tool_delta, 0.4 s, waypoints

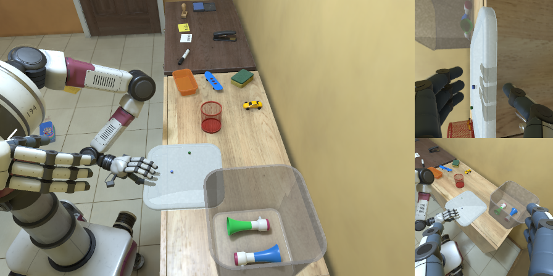R -256 388 313, 59 61 54, 76 -17 -63, 126, tips 0 -75 145, 23 74 147, 0 74 147, -23 74 147. L -218 891 615, 94 21 -26, -21 98 6, 61, tips 0 40 145, 23 -41 147, 0 -39 146, -23 -40 146. Camera 903, -1 74 67, 100 1 0

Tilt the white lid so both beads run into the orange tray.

R500500500 L501502501531501500487t500493500i500508500m500508500r500508500
